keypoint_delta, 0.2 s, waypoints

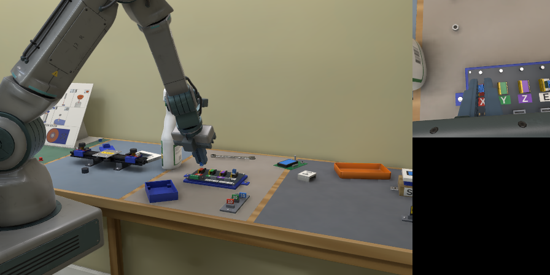R -17 329 1101, 21 85 49, 92 0 -40, 8. Base. Camera 382, 0 23 97, 100 1 0

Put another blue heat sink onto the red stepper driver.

R498504500508500496494500502 B500500500
